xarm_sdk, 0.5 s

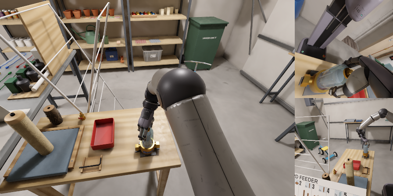R 469 -120 145, 1 0 -100, -73 68 -1, 60, tips 12 3 104, 20 75 105, 5 76 105, -8 34 55. Base. Camera 133 -24 651, 73 -21 -66, -28 -96 0
arm.set_servo_cartesian([469.4, -120.0, 145.5, -179.4, 0.2, -132.8])
arm.set_gripper_position(634)
arm.move_thumb(12.3, 2.7, 104.4)
arm.move_index(19.8, 75.2, 105.4)
arm.move_middle(5.3, 75.6, 105.3)
arm.move_ring(-8.1, 34.2, 55.4)
base.move(0.0, 0.0, 0.0)

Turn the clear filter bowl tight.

arm.set_servo_cartesian([468.4, -118.8, 145.8, -180.1, -0.1, -84.4])
arm.set_gripper_position(631)
arm.move_thumb(12.5, 2.4, 104.5)
arm.move_index(20.3, 75.8, 105.4)
arm.move_middle(5.2, 75.9, 105.3)
arm.move_ring(-8.2, 34.3, 54.9)
base.move(0.1, 0.0, 0.0)
